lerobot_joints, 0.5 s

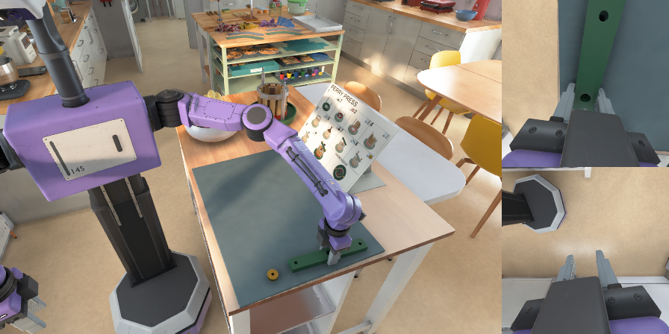R joints 118 59 59 119 -53 -87 -10, 441 -213 1033, 0 8 -100, 100 0 0, 38. L joints 93 48 56 47 -43 -82 -85, 595 507 924, 0 1 -100, -98 22 0, 37. Torso joints 828. Base. Camera 911 67 1674, -67 38 -64, 49 87 -1
{"right_j1.pos": 117.9, "right_j2.pos": 59.0, "right_j3.pos": 58.6, "right_j4.pos": 119.0, "right_j5.pos": -52.9, "right_j6.pos": -87.3, "right_j7.pos": -9.9, "right_grip.pos": 40, "left_j1.pos": 93.2, "left_j2.pos": 48.1, "left_j3.pos": 56.4, "left_j4.pos": 47.0, "left_j5.pos": -42.8, "left_j6.pos": -82.2, "left_j7.pos": -85.1, "left_grip.pos": 40, "t1.pos": 828.5, "forward.pos": 0.0, "left.pos": 0.0, "turn_left.pos": 0.0}

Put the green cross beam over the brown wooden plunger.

{"right_j1.pos": 118.0, "right_j2.pos": 59.4, "right_j3.pos": 58.5, "right_j4.pos": 119.4, "right_j5.pos": -53.0, "right_j6.pos": -87.4, "right_j7.pos": -9.9, "right_grip.pos": 40, "left_j1.pos": 98.7, "left_j2.pos": 52.2, "left_j3.pos": 58.0, "left_j4.pos": 54.3, "left_j5.pos": -45.2, "left_j6.pos": -86.7, "left_j7.pos": -78.2, "left_grip.pos": 0, "t1.pos": 828.5, "forward.pos": 0.0, "left.pos": 0.0, "turn_left.pos": 0.0}
